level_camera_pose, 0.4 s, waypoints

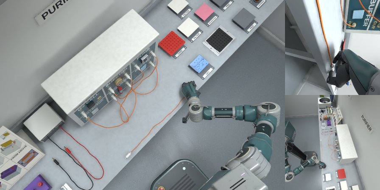R 294 1479 469, 53 64 55, -72 1 69, 15, tips 17 26 107, 17 68 108, 6 44 75, -10 40 66, -22 39 60. Base. Camera 1483, 1 96 28, 100 -1 0
R573870367553564555428501569015t500500500i500500500m500500500r500500500l500500500 B500500500

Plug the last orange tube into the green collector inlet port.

R574870367553564555428501569008t500505500i500495500r500500499
